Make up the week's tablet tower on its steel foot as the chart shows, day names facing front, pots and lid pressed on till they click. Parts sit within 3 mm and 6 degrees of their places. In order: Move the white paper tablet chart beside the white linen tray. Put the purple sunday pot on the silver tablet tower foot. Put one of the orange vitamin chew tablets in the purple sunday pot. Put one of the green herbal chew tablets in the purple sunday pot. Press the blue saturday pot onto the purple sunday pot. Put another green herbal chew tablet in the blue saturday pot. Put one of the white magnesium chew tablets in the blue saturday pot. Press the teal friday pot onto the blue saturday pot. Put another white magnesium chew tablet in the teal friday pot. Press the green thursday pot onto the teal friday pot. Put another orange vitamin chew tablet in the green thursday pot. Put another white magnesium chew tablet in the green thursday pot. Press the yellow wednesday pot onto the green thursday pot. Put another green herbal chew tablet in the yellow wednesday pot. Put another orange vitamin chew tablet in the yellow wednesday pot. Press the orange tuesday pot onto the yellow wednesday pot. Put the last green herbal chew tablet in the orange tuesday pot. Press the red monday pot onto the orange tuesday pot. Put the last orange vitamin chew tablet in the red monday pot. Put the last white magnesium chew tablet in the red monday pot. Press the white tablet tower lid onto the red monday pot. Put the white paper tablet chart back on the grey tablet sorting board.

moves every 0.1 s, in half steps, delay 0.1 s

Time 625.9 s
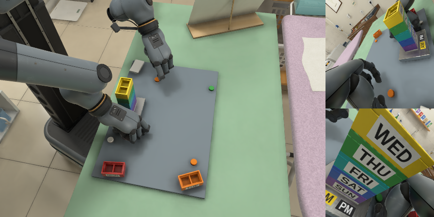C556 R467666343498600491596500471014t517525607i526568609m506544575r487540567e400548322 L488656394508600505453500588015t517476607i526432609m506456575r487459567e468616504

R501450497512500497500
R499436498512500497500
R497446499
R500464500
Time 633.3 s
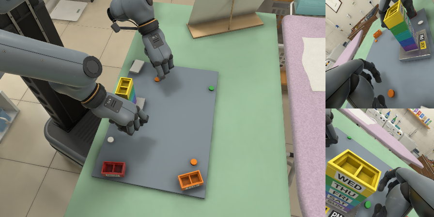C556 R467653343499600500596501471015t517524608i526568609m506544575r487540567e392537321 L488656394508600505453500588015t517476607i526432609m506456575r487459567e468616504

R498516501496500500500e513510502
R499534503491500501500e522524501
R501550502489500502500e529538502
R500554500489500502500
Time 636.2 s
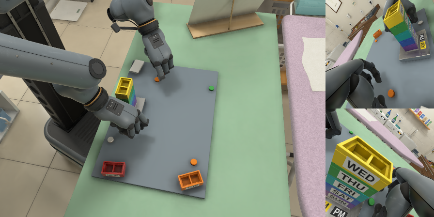C556 R467659343498600495596500471015t517524608i526568609m506544575r487540567e396543321 L488656394508600505453500588015t517476607i526432609m506456575r487459567e468616504

R499528503494500501500e523520507
R501518502
R498514501
R497510499
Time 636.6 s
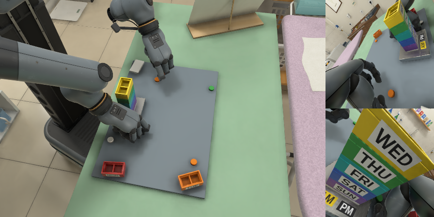C556 R467666343497600491596500471014t517525608i526568609m506544575r487540567e400548322 L488656394508600505453500588015t517476607i526432609m506456575r487459567e468616504

hold
hold
R499494498507500500500
R499476498511500498500
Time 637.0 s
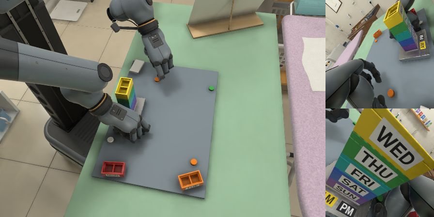C556 R467666343498600491596499471014t517525607i526568608m506544575r487540567e400548322 L488656394508600505453500588015t517476607i526432609m506456575r487459567e468616504

R499452498512498497500
R497436499512500497500
R499444498
R500464500
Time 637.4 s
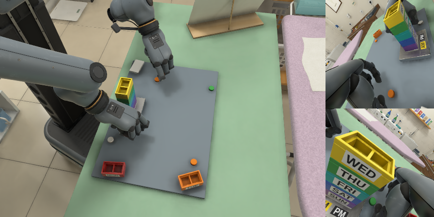C556 R467658343499600499596501471015t517524608i526568609m506544575r487540567e395541321 L488656394508600505453500588015t517476607i526432609m506456575r487459567e468616504

R503482501
hold
R500500500
hold
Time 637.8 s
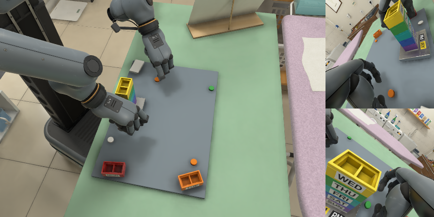C556 R467653343499600500596501471015t517524608i526568609m506544575r487540567e393537322 L489656394508600505453500588015t517476607i526432609m506456575r487459567e468616504

R498502501
R498516501496500500500
R500534500491500501500
R500548500489500502500
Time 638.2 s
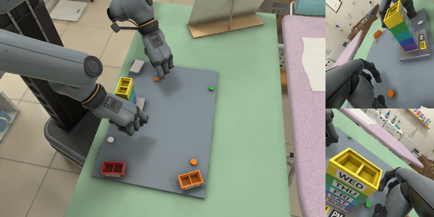C556 R467654343499600499596501471015t517524608i526568609m506544575r487540567e394538322 L488656394508600505453500588015t517476607i526432609m506456575r487459567e468616504

R500554500489500502500
R500544500492500502500
R499530503496500500500
R498518501497500499500
